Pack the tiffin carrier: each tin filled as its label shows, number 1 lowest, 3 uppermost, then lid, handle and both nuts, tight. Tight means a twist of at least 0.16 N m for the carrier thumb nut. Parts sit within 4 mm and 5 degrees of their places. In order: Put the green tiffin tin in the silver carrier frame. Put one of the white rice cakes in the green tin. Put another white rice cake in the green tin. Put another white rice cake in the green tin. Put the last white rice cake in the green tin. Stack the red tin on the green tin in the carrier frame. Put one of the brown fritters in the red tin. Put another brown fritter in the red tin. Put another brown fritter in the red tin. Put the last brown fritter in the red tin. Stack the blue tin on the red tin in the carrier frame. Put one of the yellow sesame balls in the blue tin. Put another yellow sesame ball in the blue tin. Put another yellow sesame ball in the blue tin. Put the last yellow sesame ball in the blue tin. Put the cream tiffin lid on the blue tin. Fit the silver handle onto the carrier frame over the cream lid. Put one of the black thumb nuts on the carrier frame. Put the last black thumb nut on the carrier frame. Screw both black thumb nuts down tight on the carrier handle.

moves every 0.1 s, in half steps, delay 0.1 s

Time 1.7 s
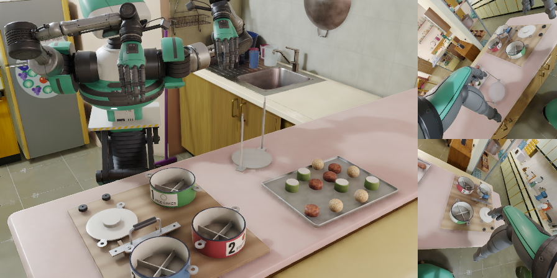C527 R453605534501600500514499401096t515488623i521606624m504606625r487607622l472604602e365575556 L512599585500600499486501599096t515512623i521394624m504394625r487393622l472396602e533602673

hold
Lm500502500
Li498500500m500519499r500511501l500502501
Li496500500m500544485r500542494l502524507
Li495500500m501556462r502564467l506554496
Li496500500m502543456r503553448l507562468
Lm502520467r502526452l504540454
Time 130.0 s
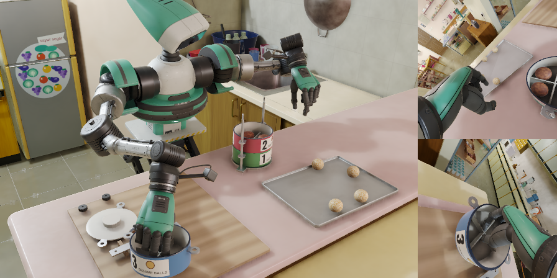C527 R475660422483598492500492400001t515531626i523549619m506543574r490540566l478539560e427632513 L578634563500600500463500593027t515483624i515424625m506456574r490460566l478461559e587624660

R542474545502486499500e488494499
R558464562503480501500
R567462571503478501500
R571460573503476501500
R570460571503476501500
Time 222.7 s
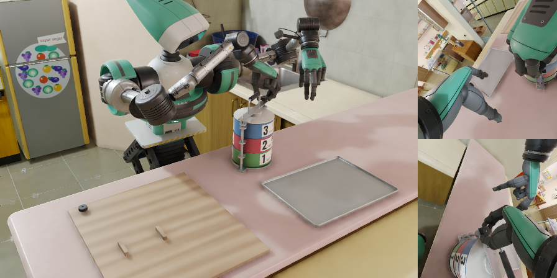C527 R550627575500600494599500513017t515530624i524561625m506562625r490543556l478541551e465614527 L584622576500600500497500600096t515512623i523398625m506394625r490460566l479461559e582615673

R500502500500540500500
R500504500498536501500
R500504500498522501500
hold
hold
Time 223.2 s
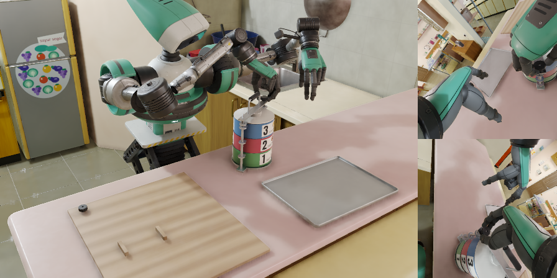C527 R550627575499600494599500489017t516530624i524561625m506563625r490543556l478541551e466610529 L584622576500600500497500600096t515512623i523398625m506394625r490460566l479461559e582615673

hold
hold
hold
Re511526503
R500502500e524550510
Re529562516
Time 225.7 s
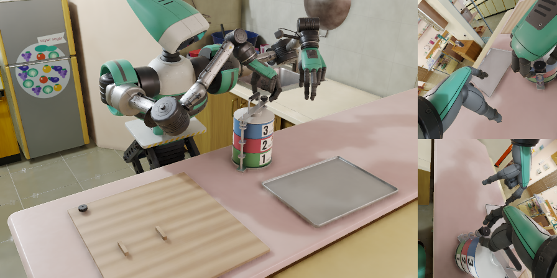C527 R550627575499600494599501488031t515524625i524569625m506570625r490540561l478539556e474627535 L584622576500600500497500600096t515512623i523398625m506394625r490460566l479461559e582615673

R502432474e483420486
R503422451502498499500r500500502e465404478
R495428432r500500502l500500502e451416472
R474444418502498499500r500500502e435434464
R450472420502496499500r500500502e415458452
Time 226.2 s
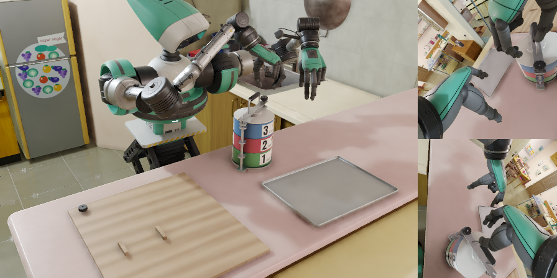C527 R550611566499600494599501489031t515524625i524570625m506570625r490540564l479539558e467609531 L584622576500600500497500600096t515512623i523398625m506394625r490460566l479461559e582615673

R426500431e408490447
R413522440503498501500e411526448
R412526445503498501500
R412532445503498501500
R412532445501496502500
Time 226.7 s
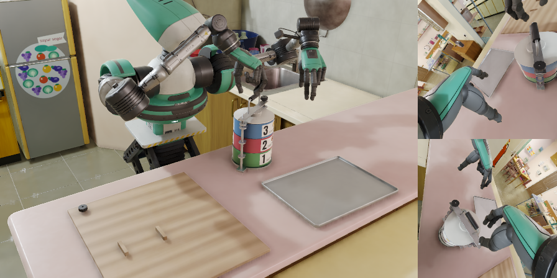C527 R531611547500600496600500492031t515524625i524570625m506570625r490540566l478539559e444608518 L584622576500600500497500600096t515512623i523398625m506394625r490460566l479461559e582615673

R412532445501496502500
R410532446
R410532446503498501500
R412530445e395534504
R412532445501496502500
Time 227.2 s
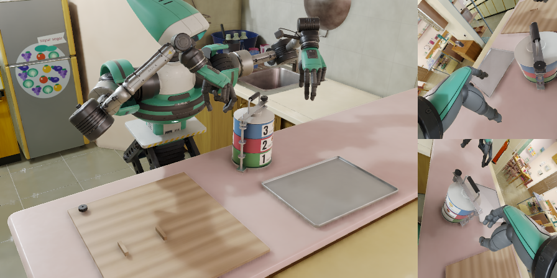C527 R507620533500600497600500494031t515524625i524570625m506570625r490540566l478539559e418621513 L584622576500600500497500600096t515512623i523398625m506394625r490460566l479461559e582615673

R412534445501496502500
R413534447
R412536450501498502500
R410538451503498501500
R411540452502498499500
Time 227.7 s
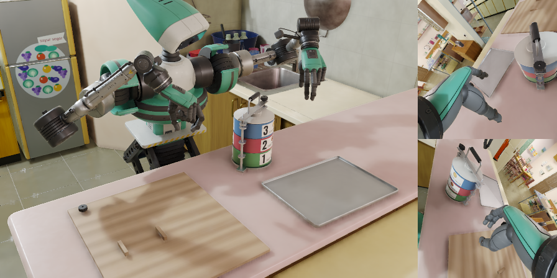C527 R483629518500600497600500497031t515524625i524570625m506570625r490540566l478539559e390628520 L584622576500600500497500600096t515512623i523398625m506394625r490460566l479461559e582615673

R411540452500498500500
R412542454501498502500
R412544454503498501500
R412544454
R412544454500498500500
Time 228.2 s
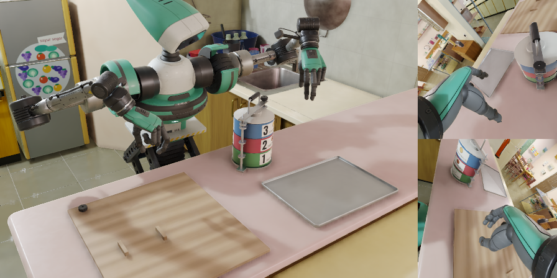C527 R459641506500600499600500499031t515524625i524570625m506570625r490540566l478539559e366623538 L584622576500600500497500600096t515512623i523398625m506394625r490460566l479461559e582615673

R412544454500496500500e468462554
R413544456
R413544456
R411546457501498502500
R413544456
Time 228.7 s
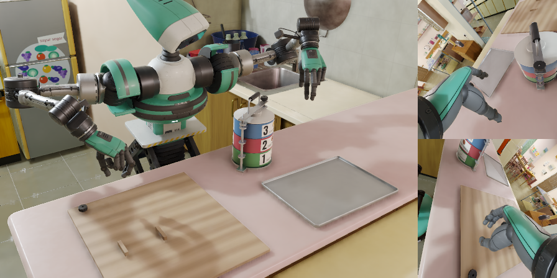C527 R433654492500600499600500501031t515524625i524570625m506570625r490540566l478539559e356612554 L584622576500600500497500600096t515512623i523398625m506394625r490460566l479461559e582615673

R422540460501498502500
R437532468
R454524477500498500500
R472514486
R487506493
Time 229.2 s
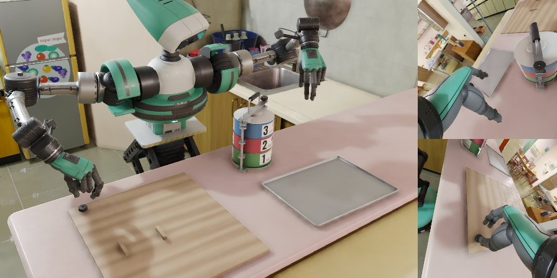C527 R416663484500600500600500503031t515524625i524570625m506570625r490540566l478539559e356612554 L584622576500600500497500600096t515512623i523398625m506394625r490460566l479461559e582615673

R496502497
hold
hold
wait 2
R500522500t500497500i500503500m500503500
R500542500
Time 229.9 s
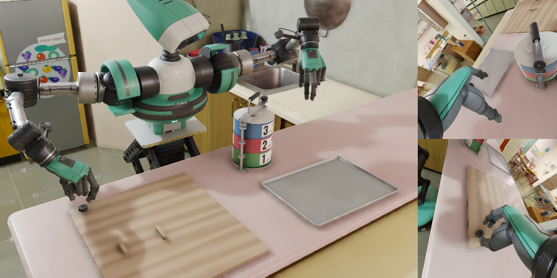C527 R414664483500600500600500503031t515524625i524570625m506570625r490540566l478539559e356613554 L584622576500600500497500600096t515512623i523398625m506394625r490460566l479461559e582615673

R500542500
R500528500
R501514502
R501504502
R498500501
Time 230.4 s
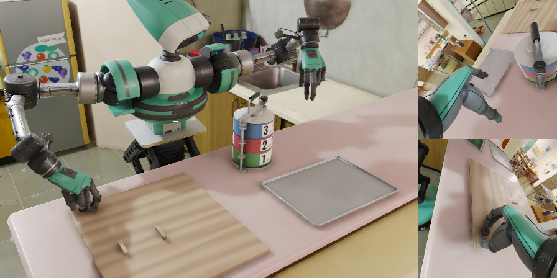C527 R415672483500600500600500503036t515521625i524572625m506573625r490540566l478539559e356613553 L584622576500600500497500600096t515512623i523398625m506394625r490460566l479461559e582615673

hold
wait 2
Rt500506500i500495500m500495500
hold
Rt500506500i500495500
Rt500505500i500495500m500495500
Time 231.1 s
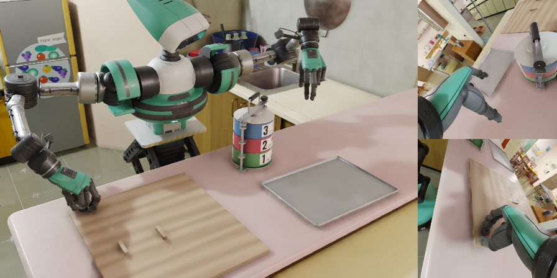C527 R414672483500600500600500503028t515526625i524568625m506568625r490540566l478539559e356613553 L584622576500600500497500600096t515512623i523398625m506394625r490460566l479461559e582615673

Rt500505500i500495500m500495500
Rt500505500i500495500
Rt500502500i500495500
Rt500500499i500495500m500501500
Rt500505498i499498499m500498499
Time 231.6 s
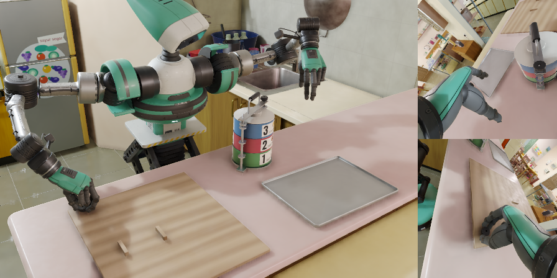C527 R414672483500600500600500503020t515529625i524562626m506565625r490540566l478539559e356613553 L584622576500600500497500600096t515512623i523398625m506394625r490460566l479461559e582615673

Rt500511497i499497498m500495498r500500498l501501498
Rt501514497i499497498r500500497
Rt501512498i499496499l501501497
R500488500i499495499m500495498r500500497
R500470500r500500497l500500498
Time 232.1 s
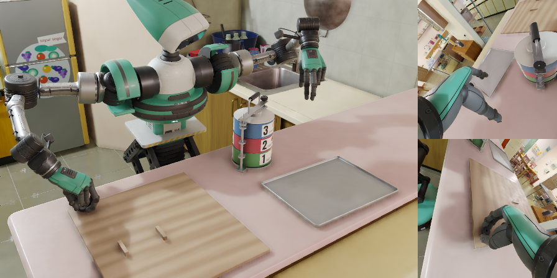C527 R414672483500600500600500503018t515531625i524563625m506565625r490540563l479540557e356613553 L584622576500600500497500600096t515512623i523398625m506394625r490460566l479461559e582615673

R500462500t501511497i499494498m499494498l500500498
R500466500r500500497l500500498
R500480500l500501498
R500492500t501512496m500494498r500501497l500501498
R500498500l500501498
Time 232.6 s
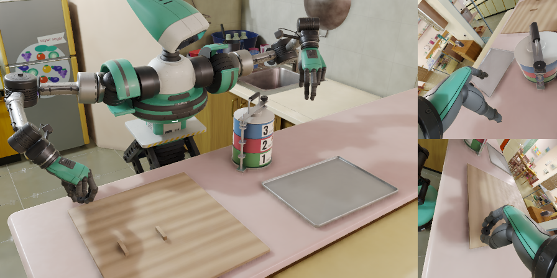C527 R414665483500600500600500503017t515531625i524562625m506564625r490540559l479540554e356612554 L584622576500600500497500600096t515512623i523398625m506394625r490460566l479461559e582615673

Rr500501498l500501498
Ri499494498r500501498l500501498
Rt501513496
Rm500493497r499501499
Ri499493498r499502499
hold
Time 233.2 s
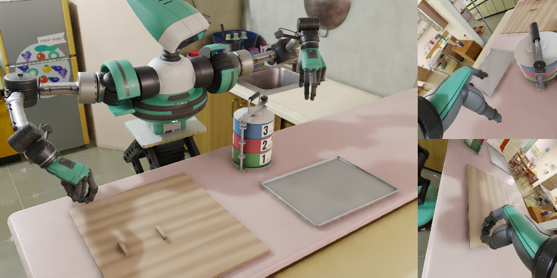C527 R414664483500600500600500503017t515531624i524562625m506564625r490542556l478542551e356612554 L584622576500600500497500600096t515512623i523398625m506394625r490460566l479461559e582615673

Rt502514496r500501500
hold
hold
hold
Le504506495
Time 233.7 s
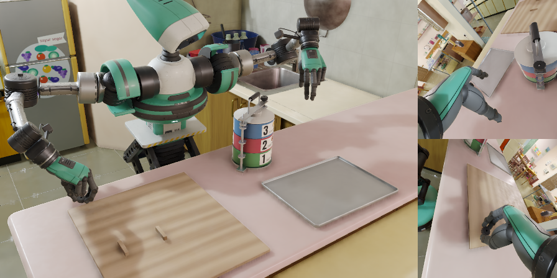C527 R414665483500600500600500503017t516531624i524562625m506564625r490543556l478542551e356612554 L584622576500600500497500600096t515512623i523398625m506394625r490460566l479461559e582615673

hold
Le504506495
Le504504495
Re499500498 Le505512493
hold
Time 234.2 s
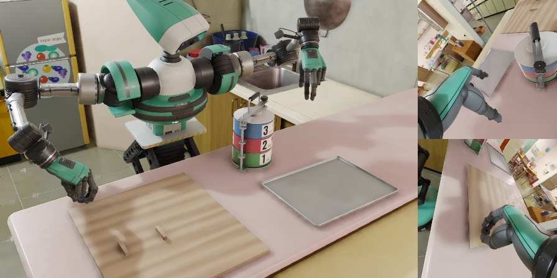C527 R414665483500600500600500503017t516531624i524562625m506564625r490543556l478542551e356613554 L584622576500600500497500600096t515512623i523398625m506394625r490460566l479461559e583616672

Re499500498 Le503510494
hold
Re499500498 Le505510493
hold
Re499500498 Le504514491
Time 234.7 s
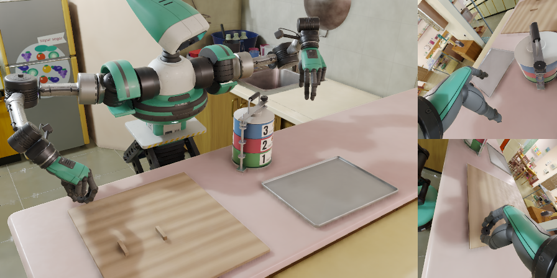C527 R414665483500600500600500503017t516531624i524562625m506564625r490543556l478542551e356613554 L584622576500600500497500600096t515512623i523398625m506394625r490460566l479461559e584619670

hold
Re498500501 Le506518486
Le507524478
Le507526478
Le507528478
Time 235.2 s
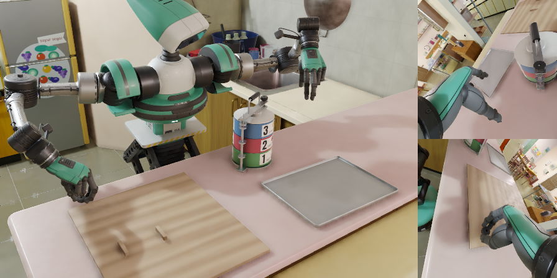C527 R414664483500600500600500503017t516531624i524562625m506564625r490543556l478542551e356613554 L584622576500600500497500600096t515512623i523398625m506394625r490460566l479461559e585623667

Le508538468
Le507540462
hold
hold
Rt500514496i498493498 L498500501
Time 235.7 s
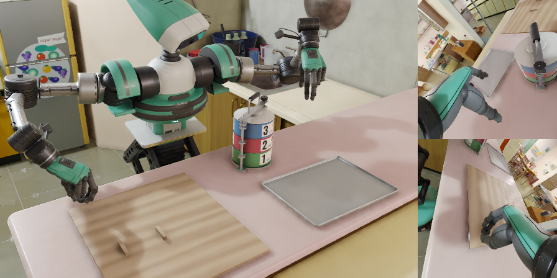C527 R414664483500600500600500503017t516531624i524562625m506564625r490543556l478542551e356613554 L584622576500600500497500600096t515512623i523398625m506394625r490460566l479461559e586631661

hold
hold
R525490512500498500500 L481498508500490500500t500496501i500503500m500504500
R549480524500496500500 L461496516500480500500t500490501i500508500m500510500
R572470536500496500500 L445494525500474500500t500486501i500509500m500512500
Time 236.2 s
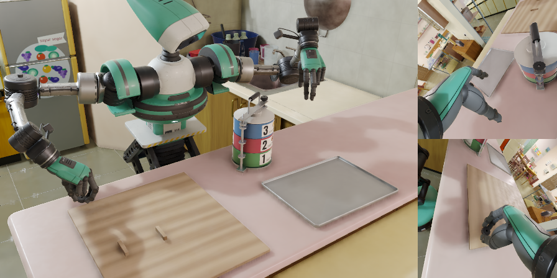C527 R418663485500600500600500504017t515531624i524562625m506564625r490543556l478542551e356613554 L582622577500600500492500600096t516510624i523401626m506396625r490460566l479461559e586630663

R585464545500496500500 L438492529500470500500t499486501m500512500
R591460547500494500500 L435492531500468500500t499488500i500507499m500512500
R593462546 L436492530500468500500t500487500i500509499m500512500
R593462546499496498500 L437494527500468500500t500488500i500510500m500512500e504484491
R592462548499494498500 L441494525500470500500t500489500i500511500m500512500e507482483
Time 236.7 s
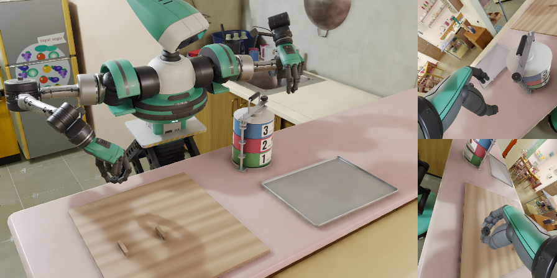C527 R439655495500600500600500508017t515531624i524562625m506564625r490543556l478542551e358616549 L566620584501600500467500595064t515492624i523412625m506413625r490460566l479461559e585626666

R592462548502494499500 L451494522500476500500t500490500i500512500m500512500e507480483
R593462546502494499500 L461496516501482502500t500491500i500512500m500512500e506482477
R593464546 L476498511501488502500t500491500i500512500m500512500e505490484
R593462546499496498500 L487498505500492500500t500490500i500512500m500507500e502490492
R592462548499494498500 Lt500491500i500506500m500505500
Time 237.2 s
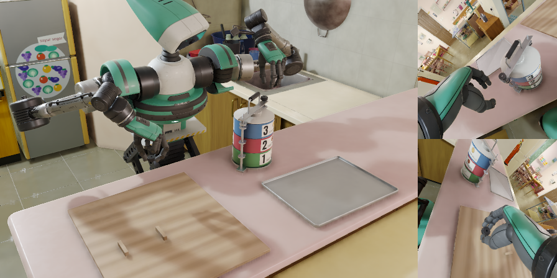C527 R466644509500600500599500513017t515531624i524562625m506564625r490543556l478542551e373628530 L554619589501600500448501586028t515476625i523432626m506434626r490460566l479461559e586621662

R592462548500494500500 Lt500496500i500505500m500504500
R591462547500494500500 Lm500502500
R593462546 Lt500498499i500503499m500503499r500500498l500500499
R593462546499496498500 L498498501t500498500i500501500m500501500r500501500l501500500
R591464547499494498500 Lr500500501l500500501
